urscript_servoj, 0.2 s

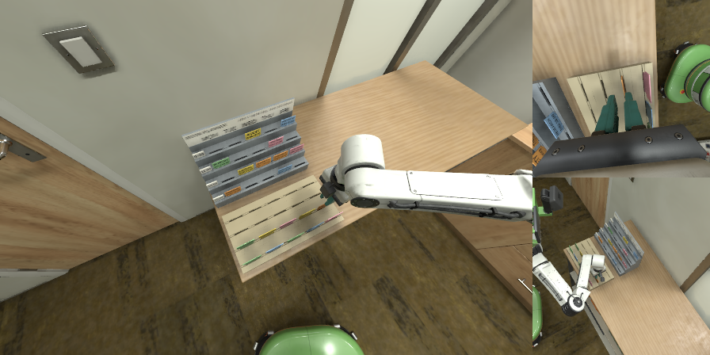R joints 63 75 -120 131 59 -78 -37, 696 -18 72, 0 0 -100, -93 -37 0, 16. Torso joints 521. Base. Head -4 62. Camera 506 190 596, 47 -4 -88, -8 -100 0
servoj([1.0958, 1.3172, -2.0963, 2.2793, 1.0281, -1.3622, -0.6395])
rq_move(212)
set_torso([0.521])
set_base([0.000, 0.000, 0.0000])
set_head([-0.0759, 1.0812])

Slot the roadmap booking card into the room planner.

servoj([1.1089, 1.3076, -2.1210, 2.2754, 1.0066, -1.3532, -0.6452])
set_head([-0.0775, 1.0807])
